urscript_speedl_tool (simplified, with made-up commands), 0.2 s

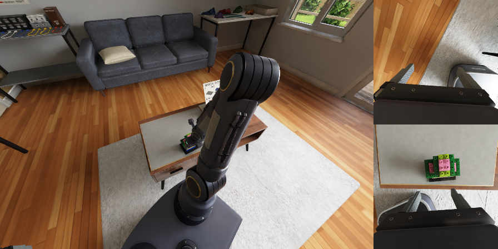R 36 651 385, -14 96 24, 87 0 48, 76. L -626 647 -106, 0 100 0, 66 0 75, 110. Base. Head -49 50. Camera 1244, 0 77 64, 100 0 0

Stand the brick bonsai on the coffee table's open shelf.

right: speedl(in_tool([-0.019, 0.022, 0.003, 0.00, 0.27, -0.01]), a=5)
right: rq_move(0)
left: speedl(in_tool([0.000, 0.000, 0.000, 0.00, 0.00, 0.00]), a=5)
left: rq_move(0)
set_base([0.000, 0.000, 0.00])
set_head([0.00, 0.00])
